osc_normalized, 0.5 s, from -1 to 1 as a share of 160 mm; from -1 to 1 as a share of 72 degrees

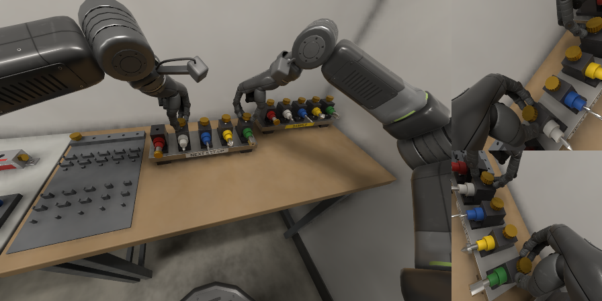R 579 -199 110, 0 -1 -100, 78 63 -1, 26, tips 15 26 124, 23 67 125, 6 66 125, -10 43 56, -22 42 51. L 579 -2 109, 0 1 -100, -92 39 1, 29, tips 15 -25 124, 24 -69 126, 7 -68 125, -10 -42 57, -22 -41 51. Base. Head -15 31. Camera 218 -24 361, 66 -22 -72, -24 -97 7

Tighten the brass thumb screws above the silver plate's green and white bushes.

[0.005, -0.001, -0.003, 0.004, 0.000, 0.617, 0.88, 0.010, 0.078, -0.018, -0.002, -0.031, -0.006, 0.000, -0.036, -0.007, 0.001, -0.013, 0.041, 0.002, -0.012, 0.044, 0.005, -0.005, 0.004, 0.001, -0.004, 0.612, 0.57, 0.001, -0.044, -0.006, 0.000, 0.031, -0.001, 0.000, 0.024, 0.000, 0.000, 0.007, 0.044, 0.006, 0.007, 0.038, 0.000, 0.000, 0.000, 0.000, 0.000]
